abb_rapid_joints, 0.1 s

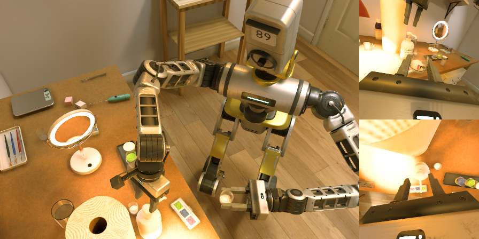R joints 122 21 -117 58 -66 88 -128, 588 -194 946, 17 -6 -98, -36 -93 0, 48. L joints 51 48 -65 114 131 -12 114, 454 -1 868, 34 -94 0, -94 -34 0, 39. Torso joints 223. Base. Camera 902 39 1706, -61 -26 -75, -39 92 0
T_ROB_R: MoveAbsJ [121.6,21.0,-117.0,57.6,-66.1,87.6,-128.1], vmax, fine, tool0;
T_ROB_R: g_MoveTo 47.6;
T_ROB_L: MoveAbsJ [51.4,48.4,-65.0,114.3,131.4,-12.0,114.4], vmax, fine, tool0;
T_ROB_L: g_MoveTo 39.4;
Set_torso [223.3];
Set_base [0.0,0.0,0.0];

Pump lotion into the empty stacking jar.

T_ROB_R: MoveAbsJ [121.6,20.9,-117.1,57.6,-65.7,88.2,-126.8], vmax, fine, tool0;
T_ROB_L: g_MoveTo 1.3;
Set_base [-0.3,0.0,0.0];
